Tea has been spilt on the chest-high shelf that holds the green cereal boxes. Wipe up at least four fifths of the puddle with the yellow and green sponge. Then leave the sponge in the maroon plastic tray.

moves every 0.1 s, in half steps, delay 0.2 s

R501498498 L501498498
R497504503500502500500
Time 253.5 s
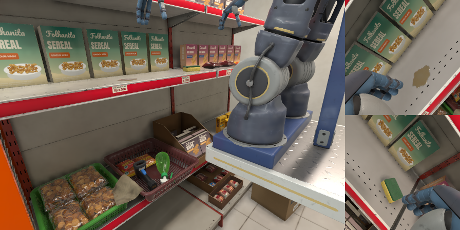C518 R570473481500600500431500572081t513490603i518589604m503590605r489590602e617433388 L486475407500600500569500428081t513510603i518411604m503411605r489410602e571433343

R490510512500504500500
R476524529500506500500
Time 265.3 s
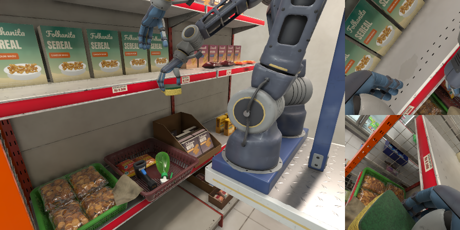C518 R497536427500600500404500472046t513508605i518566606m503566605r489567603e591451424 L486496407500600500569500428081t513510603i518411604m503411605r489410602e571451343

R501540498e500542500 L501540498e500542500
R501542498e499542502 L501542498e500542500
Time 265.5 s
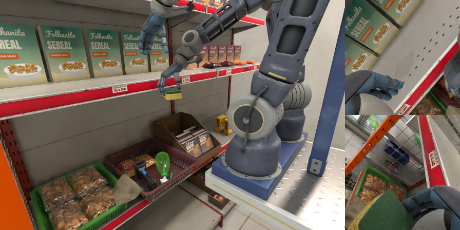C518 R497540427500600500404500472046t513508605i518566606m503566605r489567603e592455424 L486501407500600500569500428081t513510603i518411604m503411605r489410602e571456343

R501540498e500542500 L501540498e500542500
R503538500e501542498 L503540497e500542500
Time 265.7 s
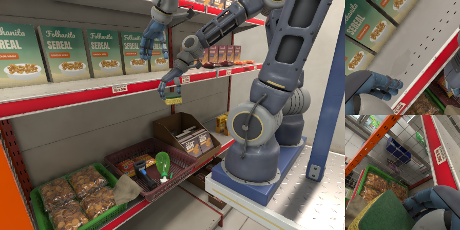C518 R497545427500600500404500472046t513508605i518566606m503566605r489567603e592460424 L486505407500600500569500428081t513510603i518411604m503411605r489410602e571460343

R503536500e500542497 L503538497e500542500
R501538498e500542497 L501538498e500542500
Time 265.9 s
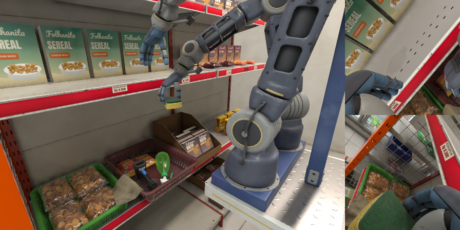C518 R497550427500600500404500472046t513508605i518566606m503566605r489567603e591464424 L486510407500600500569500428081t513510603i518411604m503411605r489410602e571465343

R501540498e500542500 L503538500e500542500
R501540498e500542500 L503540500e500542500
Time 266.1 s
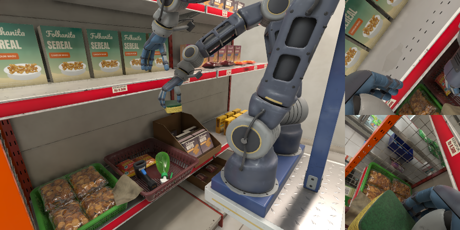C518 R497554427500600500404500472046t513508605i518566606m503566605r489567603e592469424 L486514407500600500569500428081t513510603i518411604m503411605r489410602e571469343

R501538498e501542498 L503538497e500542500
R501532498e502540494 L503532497e500542500
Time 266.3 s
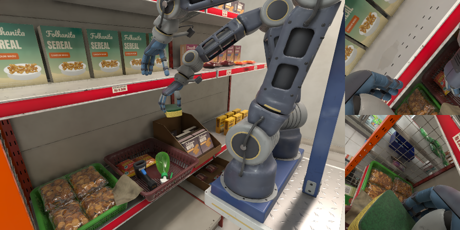C518 R497558427500600500404500472046t513508605i518566606m503566605r489567603e592473424 L486519407500600500569500428081t513510603i518411604m503411605r489410602e571474343

R503522497e503534490 L501522498e500536500
R503510497e502518494 L501510498
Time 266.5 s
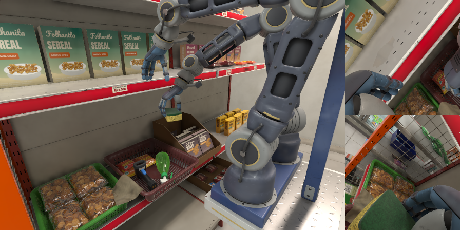C518 R497563427500600500404500472046t513508605i518566606m503566605r489567603e592478424 L486523407500600500569500428081t513510603i518411604m503411605r489410602e571479343

Re500504500 L501502498
hold
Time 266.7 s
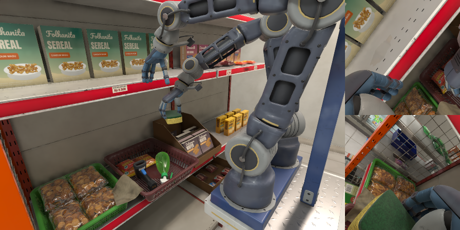C518 R497565427500600500404500472046t513508605i518566606m503566605r489567603e592482422 L486525407500600500569500428081t513510603i518411604m503411605r489410602e571483343

hold
hold
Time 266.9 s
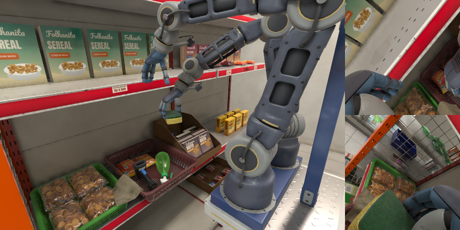C518 R497565427500600500404500472046t513508605i518566606m503566605r489567603e592482422 L486525407500600500569500428081t513510603i518411604m503411605r489410602e571483343

R503500500
R506510505500498500500
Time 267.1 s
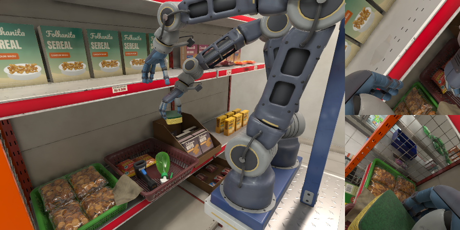C518 R497565427500600500404500472046t513508605i518566606m503566605r489567603e592482422 L486525407500600500569500428081t513510603i518411604m503411605r489410602e571483343

R514526512500496500500
R525548523500494500500
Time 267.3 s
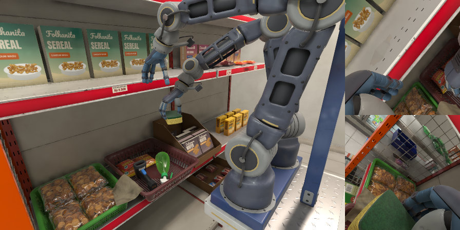C518 R497565427500600500404500472046t513508605i518566606m503566605r489567603e592482422 L486525407500600500569500428081t513510603i518411604m503411605r489410602e571483343

R534568534500490500500
R539582541500488500500
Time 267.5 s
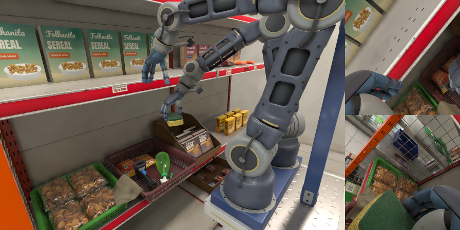C518 R498569429500600500405500470046t513508605i518566606m503566605r489567603e592483425 L486525407500600500569500428081t513510603i518411604m503411605r489410602e571483343

R541588545500488500500
R537588546500488500500
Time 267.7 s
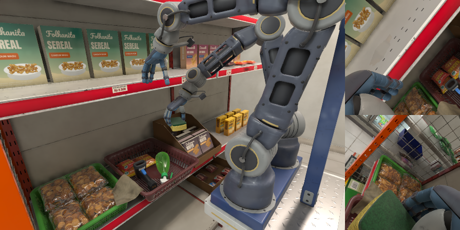C518 R502577433500600500406500466046t513508605i518566606m503566605r489567603e592484432 L486525407500600500569500428081t513510603i518411604m503411605r489410602e571483343

R530588549500488500500
R520590554500488500500
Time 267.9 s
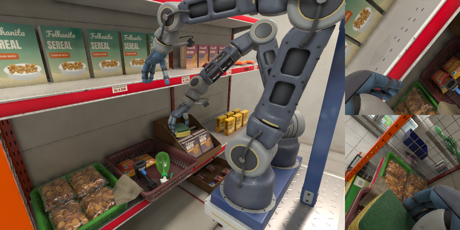C518 R506587438500600500408500462046t513508605i518566606m503566605r489567603e592488443 L486525407500600500569500428081t513510603i518411604m503411605r489410602e571483343

R511588559502488501500
R498584561503488500500
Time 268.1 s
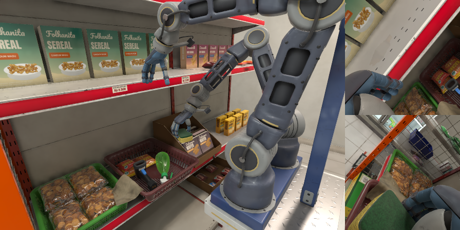C518 R509597444500600499409500458046t513508605i518566606m503566605r489567603e592494453 L486525407500600500569500428081t513510603i518411604m503411605r489410602e571483343

R490582562501488498500
R484582562500488500500
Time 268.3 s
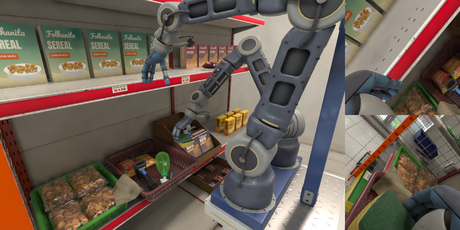C518 R510606451499600500411499453046t513508605i518566606m503566605r489567603e590501464 L486525407500600500569500428081t513510603i518411604m503411605r489410602e571483343

R483584564500488500500
R483588554500490500500
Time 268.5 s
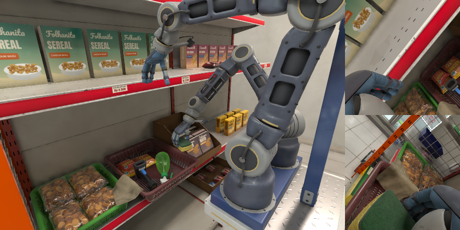C518 R508616457500600500414500449046t513508605i518566606m503566605r489567603e587509471 L486525407500600500569500428081t513510603i518411604m503411605r489410602e571483343

R487594541502494501500
R494600523502496501500
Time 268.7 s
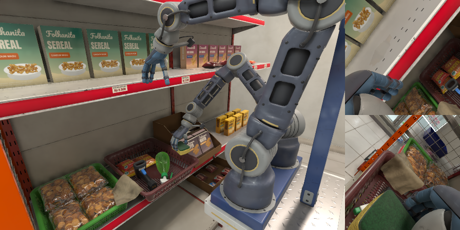C518 R506625464500600500416500446046t513508605i518566606m503566605r489567603e584518478 L486525407500600500569500428081t513510603i518411604m503411605r489410602e571483343

R497602510
R499598502
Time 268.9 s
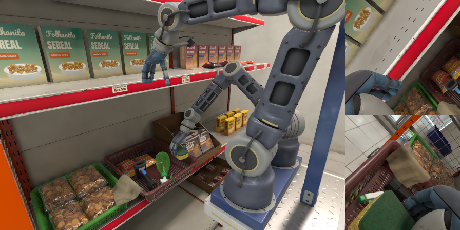C518 R505636468500600500417500444046t513508605i518566606m503566605r489567603e581528484 L486525407500600500569500428081t513510603i518411604m503411605r489410602e571483343

R500590500
R501572498
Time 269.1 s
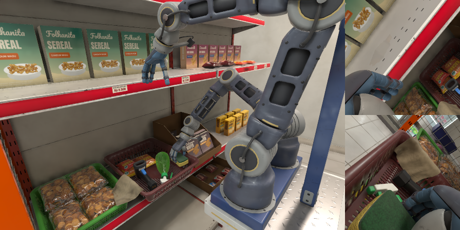C518 R505647469500600500418500443046t513508605i518566606m503566605r489567603e579537487 L486525407500600500569500428081t513510603i518411604m503411605r489410602e571483343

R501552498
R501536498
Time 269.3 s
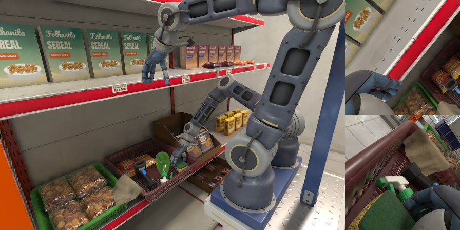C518 R505657469500600500418500443046t513508605i518566606m503566605r489567603e577546490 L486525407500600500569500428081t513510603i518411604m503411605r489410602e571483343

R501526498
R502514501
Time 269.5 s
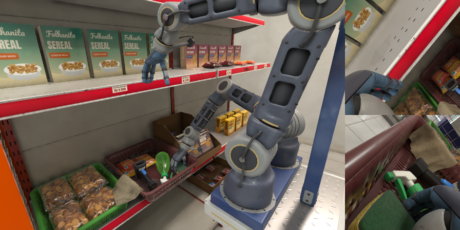C518 R505662469500600500418500443046t513508605i518566606m503566605r489567603e576552491 L486525407500600500569500428081t513510603i518411604m503411605r489410602e571483343

Rr500499500
hold
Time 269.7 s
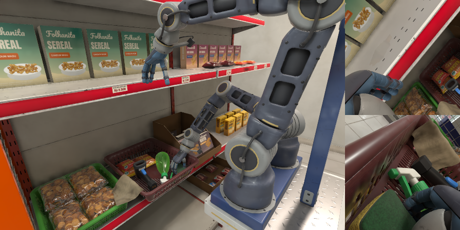C518 R505664469500600500418500443046t513508605i518567606m503566605r489567603e576554492 L486525407500600500569500428081t513510603i518411604m503411605r489410602e571483343

hold
R501498498
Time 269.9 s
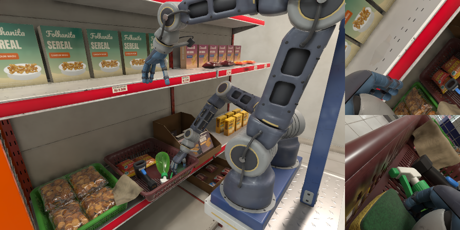C518 R505664469499600500418500443046t513508605i518567606m503566605r489567603e576555492 L486525407500600500569500428081t513510603i518411604m503411605r489410602e571483343

hold
Rr500499500
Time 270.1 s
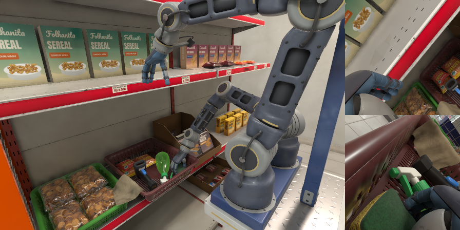C518 R505664469499600500418500443046t513508605i518567606m503566605r489567603e576555492 L486525407500600500569500428081t513510603i518411604m503411605r489410602e571483343

hold
Rt499506500i500497500m500499500r500500499
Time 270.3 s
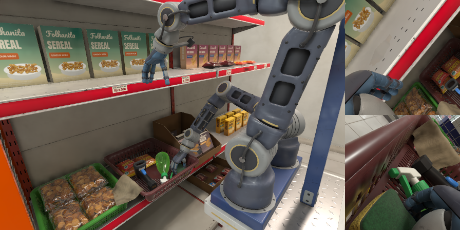C518 R505664469500600500418500443046t513508605i518567606m503566605r489567603e576555492 L486525407500600500569500428081t513510603i518411604m503411605r489410602e571483343

Rt499501500i500502500m500504500r500504500
Rt499495500i500509500m500510500r500509500
